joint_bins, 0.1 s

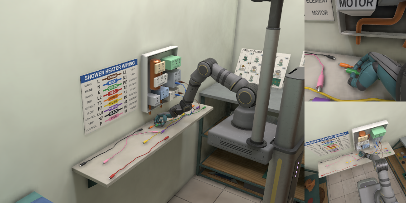R joints 0 62 -8 95 -58 -44 87, 579 78 8, 8 68 -73, 99 -11 0, 2, tips 14 26 91, 16 44 93, 6 37 53. Torso joints 589. Base. Camera -471 1410 835, 59 -72 -37, -77 -63 1

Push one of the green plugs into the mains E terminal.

132 124 128 138 142 120 118 0 128 128 128 128 128 128 128 128 128 128 128 128 128
